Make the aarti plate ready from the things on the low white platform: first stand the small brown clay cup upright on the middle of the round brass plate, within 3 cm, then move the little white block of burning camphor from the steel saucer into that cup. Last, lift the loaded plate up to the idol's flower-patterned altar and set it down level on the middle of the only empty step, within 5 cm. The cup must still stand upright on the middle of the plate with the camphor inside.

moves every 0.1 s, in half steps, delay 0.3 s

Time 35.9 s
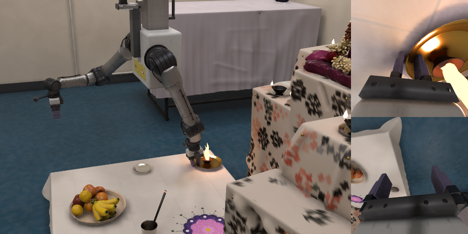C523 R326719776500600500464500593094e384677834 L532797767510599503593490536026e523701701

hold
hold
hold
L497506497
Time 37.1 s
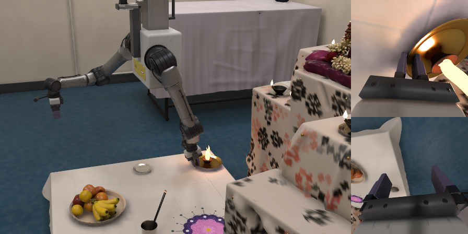C523 R326719776500600500464500593094e384677834 L533796768530595511588468534015e520703697

L504496501513500466500
L503496503513500466500
L502496501513500466500
L502494501511500468500
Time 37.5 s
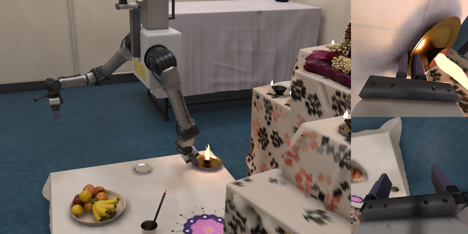C523 R326719776500600500464500593094e384677834 L534795768553582520577443530010e515705695

L500494500511500468500
L500488500511500475500
L502478501e493502489
L502478501e500502482
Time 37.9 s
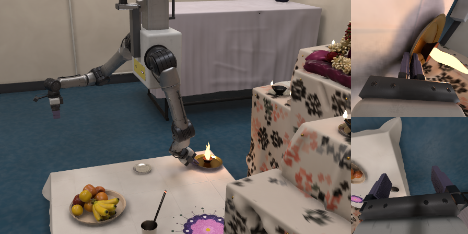C523 R326719776500600500464500593094e384677834 L534794768574562528557421523005e509706698

hold
L503496500
hold
L499498502
